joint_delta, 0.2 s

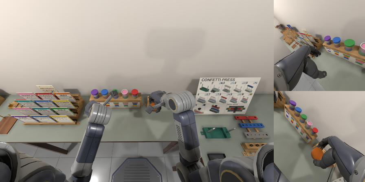R joints -1 9 -16 125 5 -97 -1, 404 -96 1072, 0 0 -100, 94 34 0, 43, tips 15 17 124, 24 75 125, 6 74 125, -10 43 56, -22 42 51. L joints -17 -2 -4 125 -37 -98 68, 395 205 1040, 21 -7 -98, -54 -84 -5, 65, tips 15 -6 125, 24 -87 126, 7 -87 125, -10 -40 66, -22 -40 59. Torso joints 734. Base. Head 0 52. Camera 108 0 1589, 61 0 -79, 0 -100 0

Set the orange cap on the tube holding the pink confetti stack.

R500500500500500500500485t501515498i499492499m500494498r500500500l501499501 L517485521517550546394501t500500500m500500500r500500500l500500499 B500500500 E500500
